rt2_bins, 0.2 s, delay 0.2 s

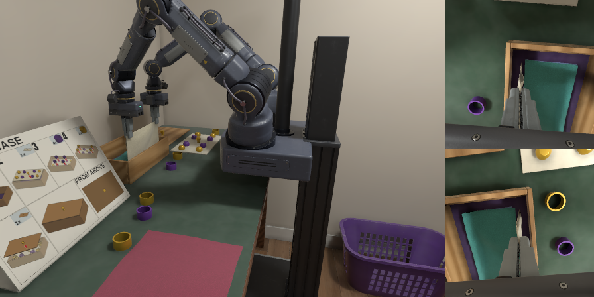R 520 -92 172, 0 0 -100, -100 1 0, 2. L 515 131 171, 0 0 -100, 100 0 0, 2. Base. Camera -74 1034 464, 24 -92 -32, -97 -25 2

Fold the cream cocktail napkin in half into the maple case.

0 131 128 119 128 128 128 254 130 128 119 128 128 128 255 128 128 128
